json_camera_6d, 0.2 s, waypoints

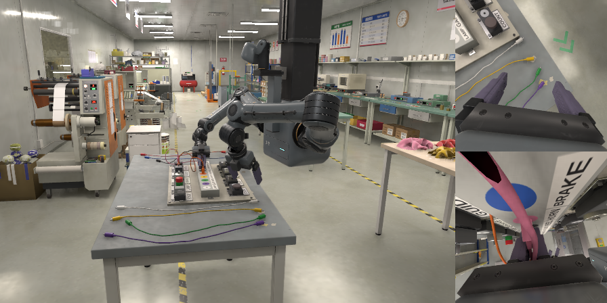R -134 76 1815, 11 76 -64, 99 -2 15, 13. L 72 97 1287, 28 74 61, 83 14 -54, 94. Base. Camera 1408, 1 -97 -24
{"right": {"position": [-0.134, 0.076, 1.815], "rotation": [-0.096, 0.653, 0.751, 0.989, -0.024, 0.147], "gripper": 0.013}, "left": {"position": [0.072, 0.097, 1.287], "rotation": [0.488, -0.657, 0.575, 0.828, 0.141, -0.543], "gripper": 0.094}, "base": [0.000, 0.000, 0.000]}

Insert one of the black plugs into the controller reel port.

{"right": {"position": [-0.130, 0.092, 1.818], "rotation": [-0.064, 0.589, 0.806, 0.991, -0.057, 0.120], "gripper": 0.000}, "left": {"position": [0.074, 0.097, 1.286], "rotation": [0.488, -0.657, 0.575, 0.828, 0.139, -0.543], "gripper": 0.094}, "base": [0.000, 0.000, 0.000]}
